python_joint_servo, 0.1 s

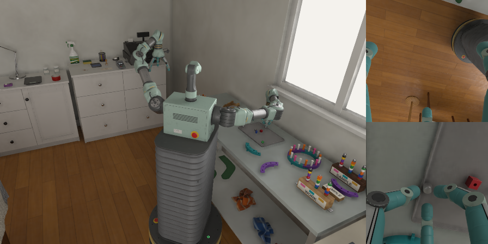R joints 80 49 -78 63 -134 111 36, 581 -439 45, 0 0 -100, -52 86 0, 24, tips 0 -20 146, 17 10 146, -17 10 146. L joints 142 42 -128 61 -111 138 -131, 498 415 398, 0 0 -100, 0 -100 0, 142, tips 0 82 147, 71 -41 147, -71 -41 147. Torso joints 318. Base. Camera -1323 -427 1044, 82 29 -49, 34 -94 2
right.servo_j([1.400, 0.854, -1.367, 1.097, -2.333, 1.930, 0.633])
right.gripper.move(0.024)
right.move_thumb(0.000, -0.020, 0.146)
right.move_index(0.017, 0.010, 0.146)
right.move_middle(-0.017, 0.010, 0.146)
left.servo_j([2.475, 0.731, -2.239, 1.071, -1.929, 2.401, -2.278])
left.gripper.move(0.142)
left.move_thumb(0.000, 0.082, 0.147)
left.move_index(0.071, -0.041, 0.147)
left.move_middle(-0.071, -0.041, 0.147)
torso.move(0.318)
base.move(0.000, 0.000, 0.000)

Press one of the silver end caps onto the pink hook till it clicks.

right.servo_j([1.365, 0.848, -1.355, 1.088, -2.329, 1.894, 0.646])
right.move_thumb(0.000, -0.019, 0.146)
